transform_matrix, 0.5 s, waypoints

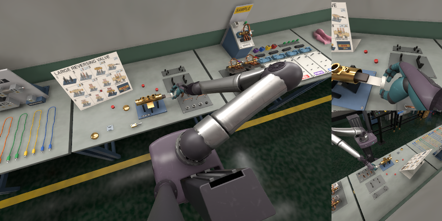R 468 -66 87, -1 55 -83, 98 -15 -11, 30, tips 15 23 124, 24 72 126, 6 65 124, -10 41 58, -22 41 52. Base. Camera 3 132 823, 44 -14 -89, -30 -95 0
matrix: 0.187 0.982 -0.010 0.468 0.820 -0.150 0.553 -0.066 0.541 -0.112 -0.833 0.087; gripper: 0.030; thumb: 0.015 0.023 0.124; index: 0.024 0.072 0.126; middle: 0.006 0.065 0.124; ring: -0.010 0.041 0.058; little: -0.022 0.041 0.052
base: 0.000 0.000 0.000

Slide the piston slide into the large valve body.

matrix: 0.183 0.983 -0.005 0.468 0.837 -0.153 0.526 -0.051 0.516 -0.101 -0.851 0.108; gripper: 0.016; thumb: 0.015 0.027 0.123; index: 0.023 0.067 0.125; ring: -0.010 0.042 0.059; little: -0.022 0.041 0.053
